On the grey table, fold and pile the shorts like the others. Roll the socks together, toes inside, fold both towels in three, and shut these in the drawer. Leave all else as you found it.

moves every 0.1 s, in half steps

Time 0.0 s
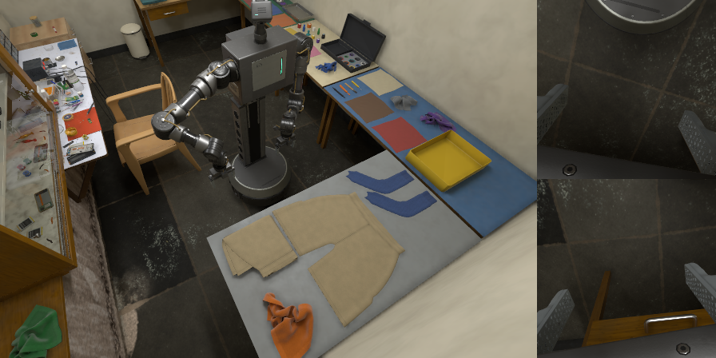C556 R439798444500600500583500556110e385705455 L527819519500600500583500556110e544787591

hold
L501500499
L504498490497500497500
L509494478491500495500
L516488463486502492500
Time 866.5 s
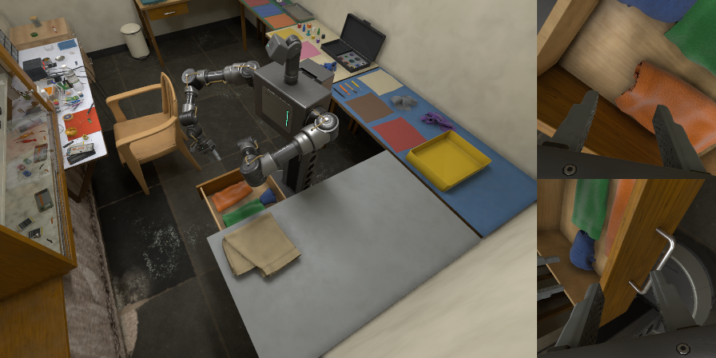C556 R421814493554571455429567521047e391731578 L477823473494600504446500416055e483733413

R503526535492524479500 L506500503500490500500e490484510
R505526532492524479500 L507498501500490500500e492486509
R508528527494524480500 L509498503500490500500
R511530521492524479500 L509498503500490500500
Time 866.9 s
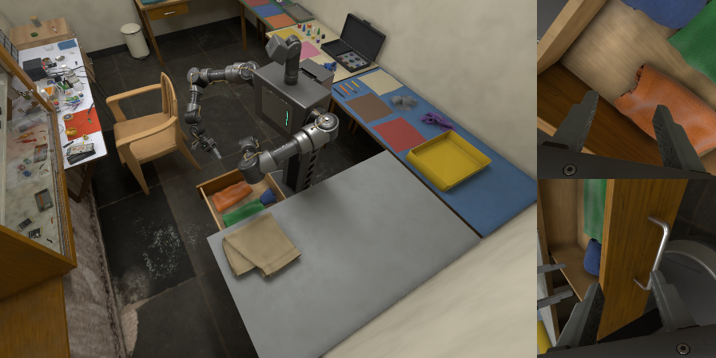C556 R422820500555561443444578529047e396736588 L478822473494600503452500412055e481730415

R510534518492524479500 L509498503500488500500
R512538519492522479500 L509500503500488500500
R510544518492524479500 L509500503500488500500
R512548517492524479500 L510500504500488500500
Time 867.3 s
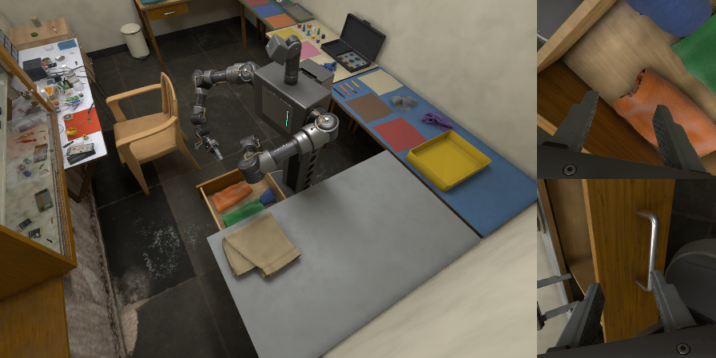C556 R424826503554551433458585532047e401742592 L480822474493600503458500409055e481731416

R515552514492524479500 L511500505500488500500
R514554511492522482500 L513500504500486500500
R514548508495520485500 L511500502500486500500
R513538504497516489500 L509500503500488500500
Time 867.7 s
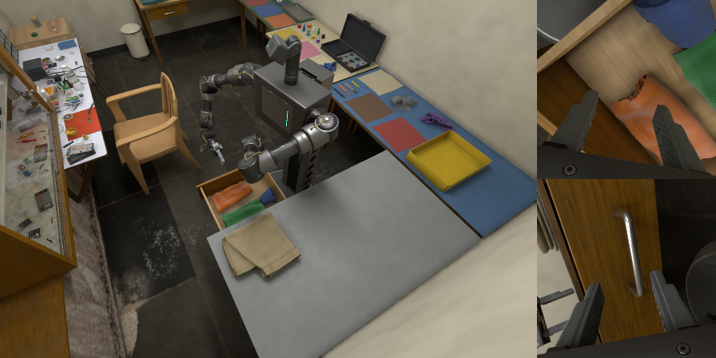C556 R427838506548539421478592533047e407753594 L482822475493600502468500405055e481732417

R507522501 L504500501500492500500
R503508500499502499500 L503498500
hold
R501500501500500500500
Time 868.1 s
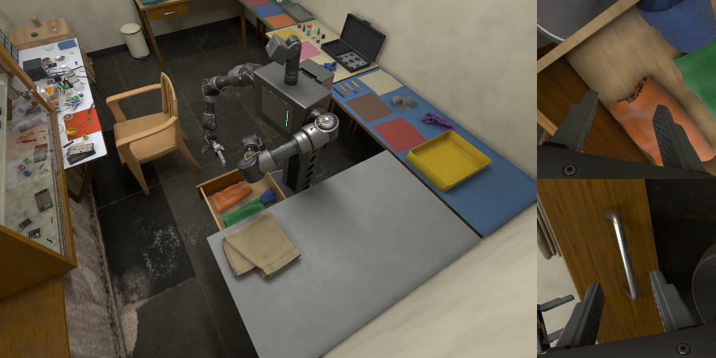C556 R428841506546537419481593532047e409756594 L483822475493600502471500404055e481732417

L500500500
R500500500 L497504497500502500460
L491512495500502497460
L487522490500504497460
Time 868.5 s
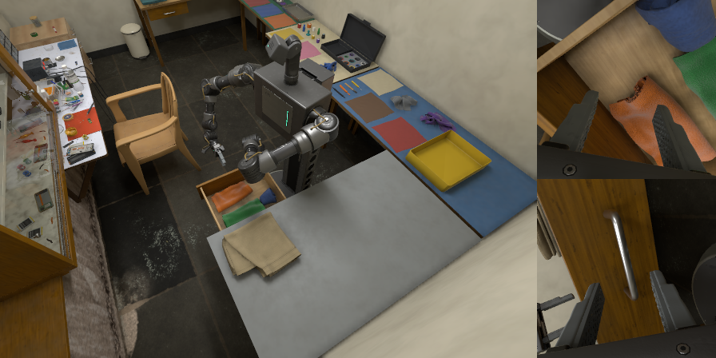C556 R428841506546537419481593533047e409756594 L482823475494600502470500405055e481733417

L480530486500506497500
L478536485500508497466
L478538485499510499500
L480540486499510499500
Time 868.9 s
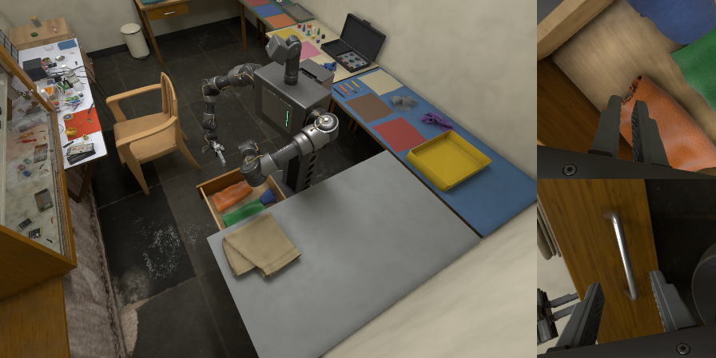C556 R428841506546537419481593533047e409756594 L478829472496600502466500406012e483736415

L480540486499508499500
L481542488500508497500e506514503
L481542488498508496500
L484542488498510496500
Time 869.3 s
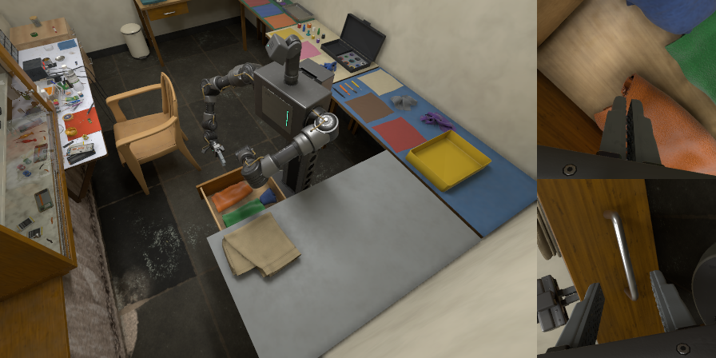C556 R428841506546538419481593533047e409755593 L474838469498600501460500408004e485740415

L484542491499510499500
L488544492499508499500e517540505
L491546495499506499500e519544506
L496546496499506499500e516540509
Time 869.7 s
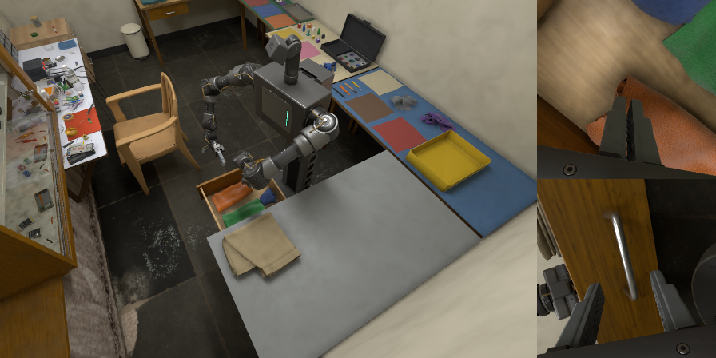C556 R428841506546537419481593533047e409756594 L472847467500600500455500411004e487747417

L497546497e514536511
L500542500e520538508
L499534499e520534505
L500520500e514524502
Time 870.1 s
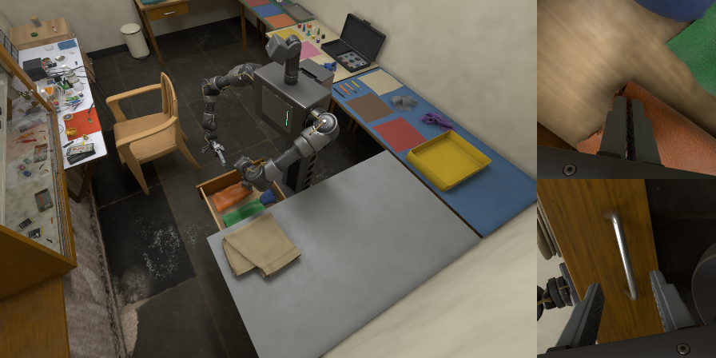C556 R428841506546537419481593533047e409755594 L471856467500600500453500412004e491754419

L500510500
hold
hold
hold
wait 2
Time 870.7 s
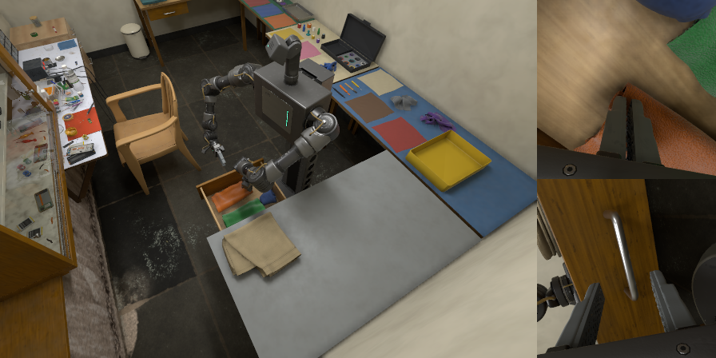C556 R428841506546537419481593533047e409756594 L471857467500600500453500412004e491755419

L500502500
L500504500
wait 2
L500502500
hold
L501502499
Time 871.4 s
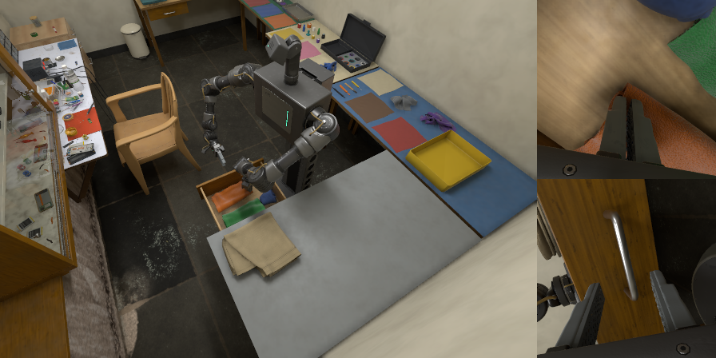C556 R428841506546537419481593533047e409756594 L471858467500600500453500412004e492756419

L506502497
L510502493
L510502490
L510502490
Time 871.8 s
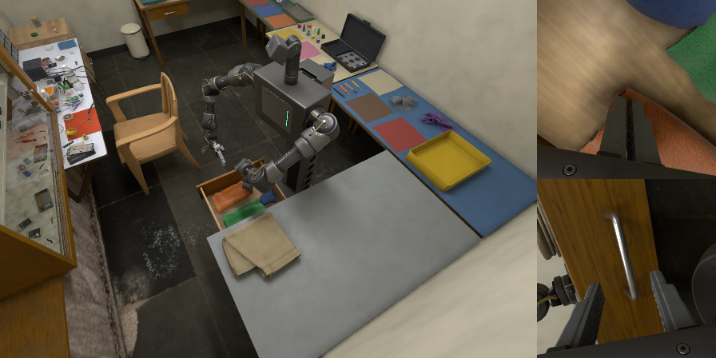C556 R428841506546537419481593533047e409756594 L472858466500600500453500412004e492756418

L508502491
L508502491
L508502491
L508502491
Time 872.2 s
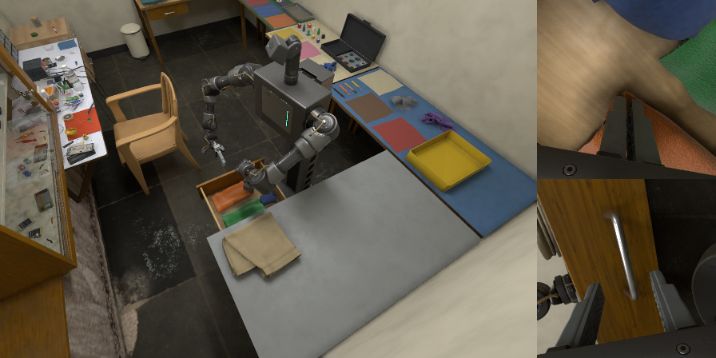C556 R428841506546537419481593533047e409756594 L474858464500600500453500412004e494756416

L508502491
L508502491
L508502491
L505502494
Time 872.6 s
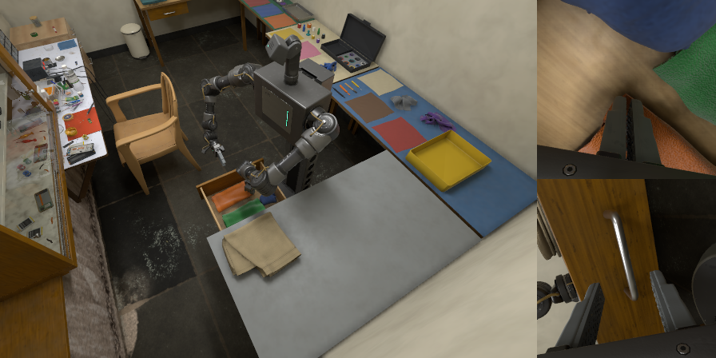C556 R428841506546537419481593533047e409756594 L475858463500600500453500412004e495756414

hold
hold
L501500499
L500500500
L500496500
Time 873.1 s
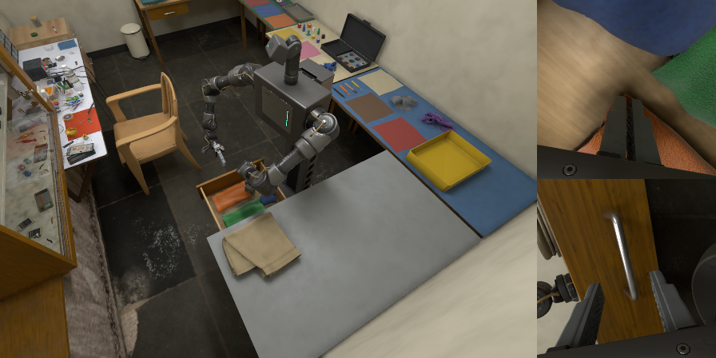C556 R428841506546537419481593533047e409756594 L476858462500600500453500412004e495756413

L500490500
L501484499
L501480499501498499500
L501478501
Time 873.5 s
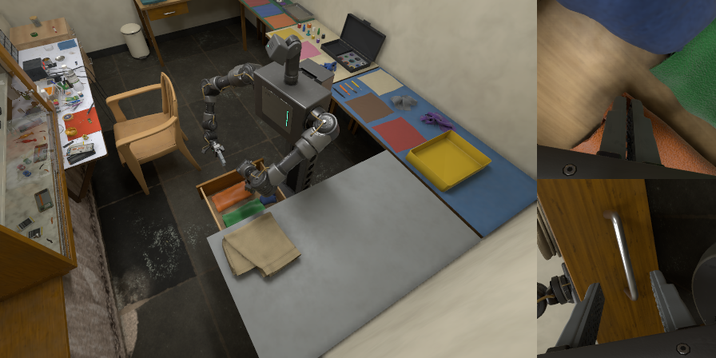C556 R428841506546537419481593533047e409756594 L476855462501600500454500411004e495755412

L500478500
L500480500
L500486500
hold
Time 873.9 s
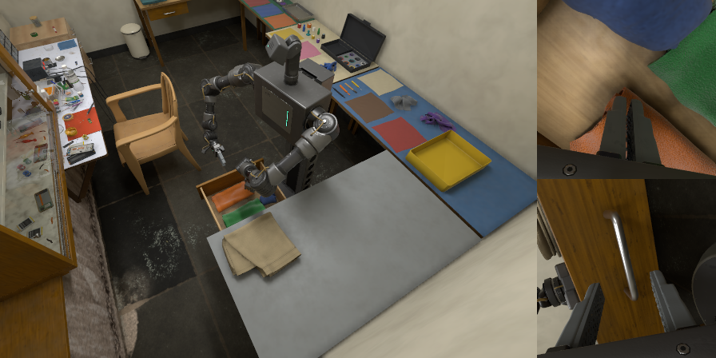C556 R428841506546537419481593533047e409756594 L476852462501600500454501411004e494753411

hold
L500500500
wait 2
L503488503499498501540
L504474507500496503540
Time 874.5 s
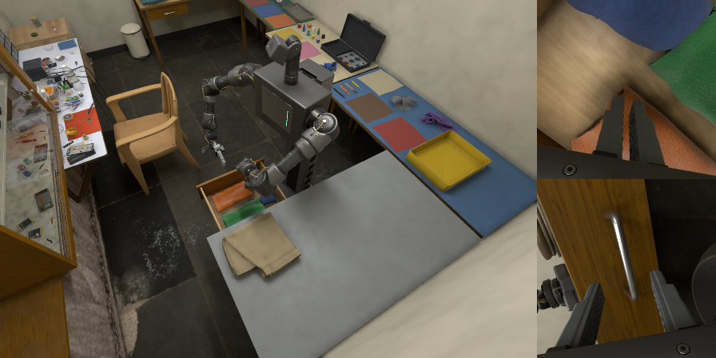C556 R428841506546537419481593533047e409756594 L476850463500600500454500411015e494753411

L507456513502494504540
L510446515502492504540
L513440518502490504530e483470498
L516440521500490503500e479466502
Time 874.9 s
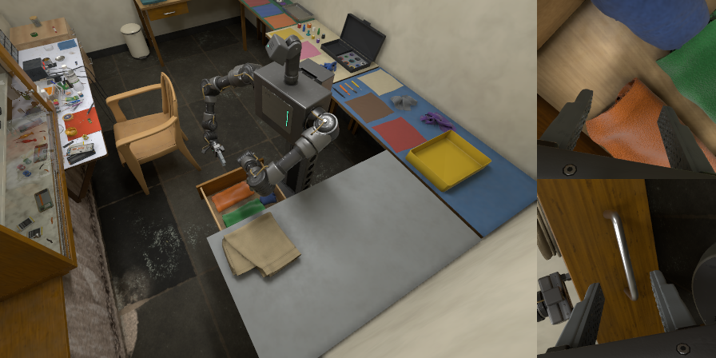C556 R428841506546537419481593533047e409756594 L478839466497600501460500408066e492749410

L515440522500490503500e468452511
L516444524503490503500e468450514
L521444525503488503500e465448519
L522446526502488504500e463444525
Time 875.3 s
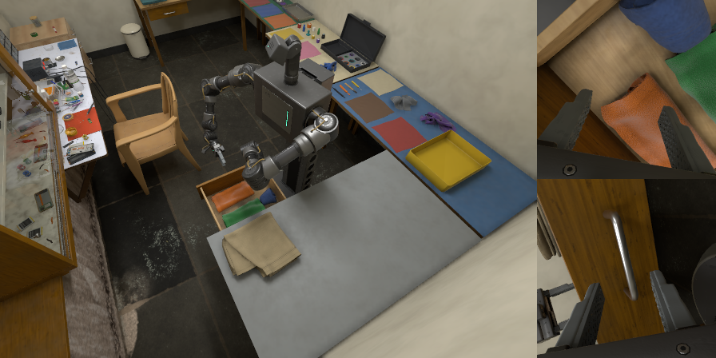C556 R428841506546537419482593533047e409756594 L481829470495600502466500406066e486739412

L518456522500490503500e468454528
L513470515500492500500e481472520
L509484508
hold
